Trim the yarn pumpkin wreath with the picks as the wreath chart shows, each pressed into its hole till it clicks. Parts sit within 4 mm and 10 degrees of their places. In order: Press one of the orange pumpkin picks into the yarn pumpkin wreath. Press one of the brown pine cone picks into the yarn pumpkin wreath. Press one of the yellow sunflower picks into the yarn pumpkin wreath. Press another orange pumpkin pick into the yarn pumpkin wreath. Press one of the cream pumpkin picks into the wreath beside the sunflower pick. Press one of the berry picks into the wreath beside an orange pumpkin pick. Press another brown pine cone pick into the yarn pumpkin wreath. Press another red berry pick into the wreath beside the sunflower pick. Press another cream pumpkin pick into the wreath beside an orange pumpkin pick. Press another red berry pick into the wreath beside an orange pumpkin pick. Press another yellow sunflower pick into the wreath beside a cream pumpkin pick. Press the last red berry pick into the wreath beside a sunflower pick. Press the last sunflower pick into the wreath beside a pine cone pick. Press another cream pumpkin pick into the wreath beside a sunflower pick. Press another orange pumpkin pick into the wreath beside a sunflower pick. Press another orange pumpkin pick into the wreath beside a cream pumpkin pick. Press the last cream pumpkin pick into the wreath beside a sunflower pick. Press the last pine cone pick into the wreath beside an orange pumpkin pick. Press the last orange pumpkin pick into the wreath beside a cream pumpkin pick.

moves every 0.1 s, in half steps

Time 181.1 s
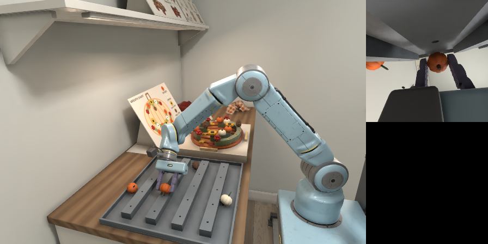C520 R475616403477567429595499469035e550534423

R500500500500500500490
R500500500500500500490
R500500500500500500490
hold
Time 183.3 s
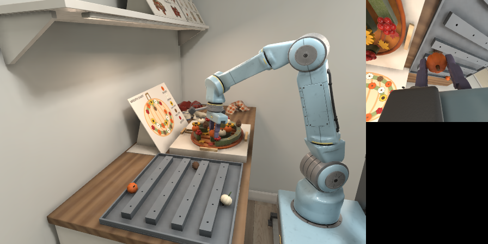C520 R527594465491599493529496405034e591513421

R585510597508542465500
R578512587504540467500e454514511
R571516577501538470500
R557520561500532473500
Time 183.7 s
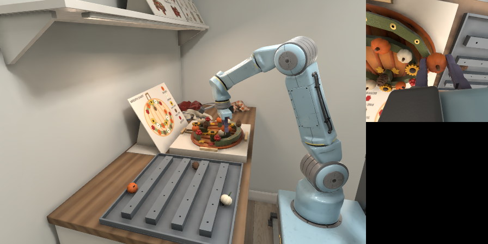C520 R543597484512599495499495400034e583515424

R547524551499530476500
R532528533499522480500
R520530519498516487500
R510520506499508494500
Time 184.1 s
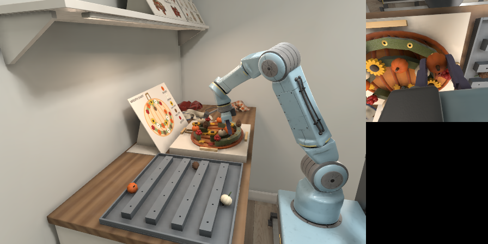C520 R549603490523597491483495402034e573520428

hold
R500500500
hold
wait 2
R496504502
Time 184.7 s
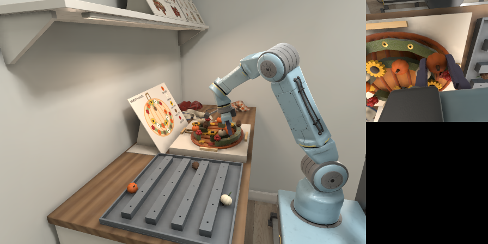C520 R550603490524597491483495402034e572520429

R492506502
R494508501
R500508500
R500510500
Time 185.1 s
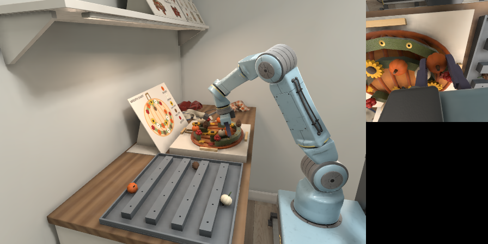C520 R549605490524597491483495402034e571521429

R500512500
R500508500
hold
hold
